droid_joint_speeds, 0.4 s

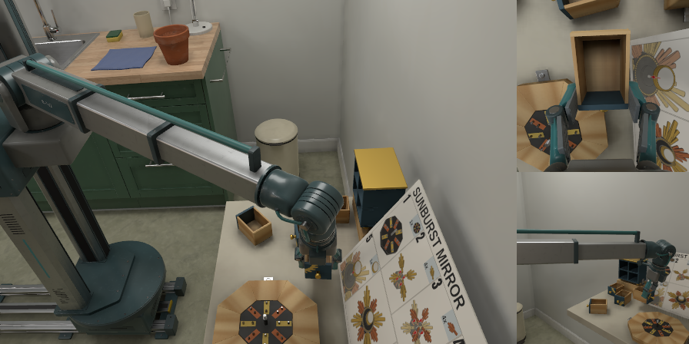R joints 35 88 247 247 13 -95 -119, 837 -487 914, 3 26 -97, 99 -10 0, 57. Torso joints 683. Camera 788 -1045 1619, -8 78 -62, 100 3 -9

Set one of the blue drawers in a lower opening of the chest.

[-0.17, 0.03, -0.079, -0.079, 0.02, 0.43, 1.77, 0.52, 0.000]
